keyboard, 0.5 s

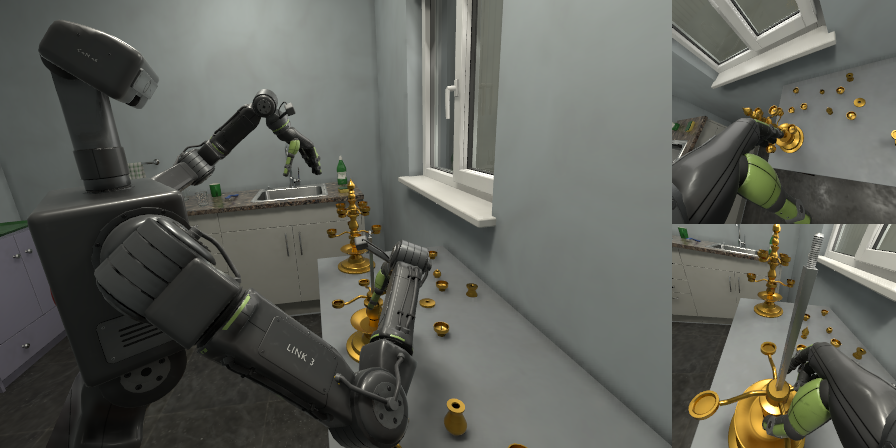R 67 419 753, -41 88 23, 34 -9 94, 42, tips 16 8 124, 15 86 126, 6 44 73, -10 41 63, -22 39 58. L -113 123 1019, -6 100 -8, -78 -10 -62, 96, tips 15 12 123, 21 -106 124, 4 -106 125, -13 -107 122, -28 -104 102. Base. Camera 572, -2 28 96, 100 8 0

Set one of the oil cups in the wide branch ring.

R> d18 r29 s17 k1 x1 ring 0 -1 1 little 0 0 1
